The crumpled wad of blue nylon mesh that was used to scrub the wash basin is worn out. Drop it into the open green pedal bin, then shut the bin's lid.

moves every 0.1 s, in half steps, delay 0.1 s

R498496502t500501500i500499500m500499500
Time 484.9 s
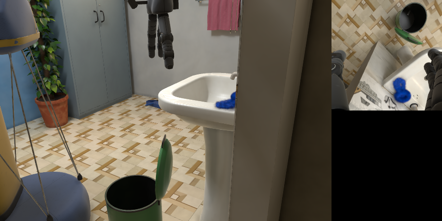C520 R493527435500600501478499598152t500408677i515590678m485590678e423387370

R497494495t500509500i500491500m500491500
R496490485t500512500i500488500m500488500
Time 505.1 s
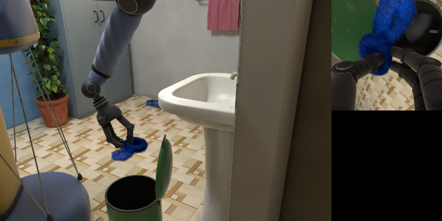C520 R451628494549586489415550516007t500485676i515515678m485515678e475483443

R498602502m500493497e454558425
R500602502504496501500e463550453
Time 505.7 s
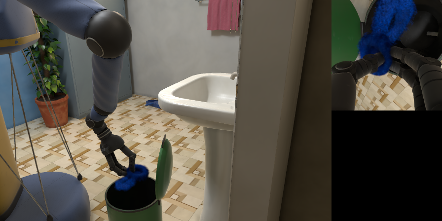C520 R450661494548587490414550514007t500485676i515515678m485515678e459509424

R503514505t500502498i500499498m500499499e495500491
Rt500486500i500513500m500514500e504492499
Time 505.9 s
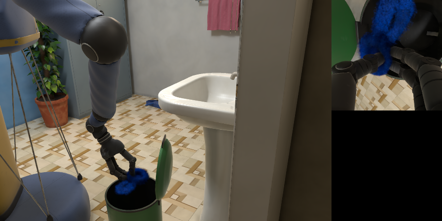C520 R450665494549587491414550513007t500485676i515515678m485515678e456513422

Rt500475500i500524500m500524500
Rt500475500i500524500m500524500
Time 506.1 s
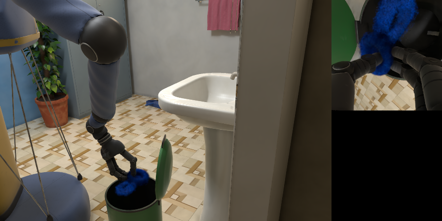C520 R451665494549587492414550513020t500478676i515521678m485521678e456513421

hold
Rt500493500i500507500m500507500
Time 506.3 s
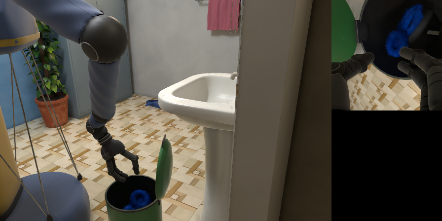C520 R451665494549587492414550513053t500461676i515537678m485537678e456512422

Rt500499500
hold
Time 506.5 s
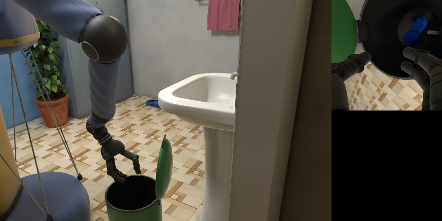C520 R451664494549587492414550513061t500457676i515541678m485541678e456512422

Ri500499500
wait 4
R500498500
hold
hold
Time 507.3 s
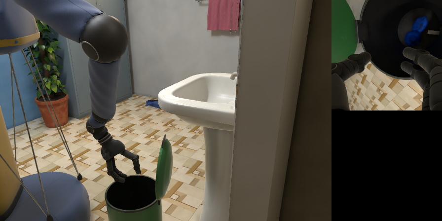C520 R451665494549587492414550513060t500458676i515541678m485541678e456512422

R503486494504500499500e499488482
R509472485509502497500e495474457
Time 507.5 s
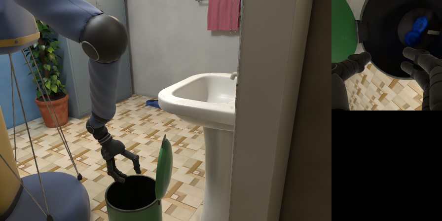C520 R451664494549587493414550514060t500458676i515541678m485541678e456512422

R515452470514502498500t500503500i500497500m500497500e492448426
R521432459521500497500t500500501i500500501m500500501e485430400
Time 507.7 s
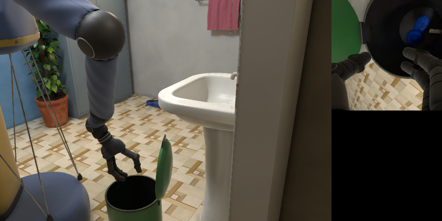C520 R453661492550587495415550516060t500458676i515541678m485541678e455509417

R526422452525500494500t500503500i500497500m500497500e469428385
R527418450527502494500t500500501i500499500m500499500e467422393
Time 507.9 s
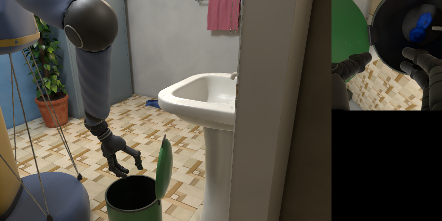C520 R455653487550586502415549521058t500459677i515540678m485540678e454502406

R529412448530502493500i500500499m500499500
R531410447532500493500i500501500
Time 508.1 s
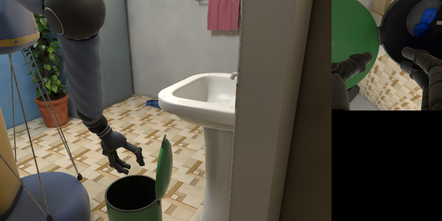C520 R459644481552585510416548527056t500460677i515538678m485539678e450494394

R532408445532500493500i500501500
R534408443530500493500t500501499
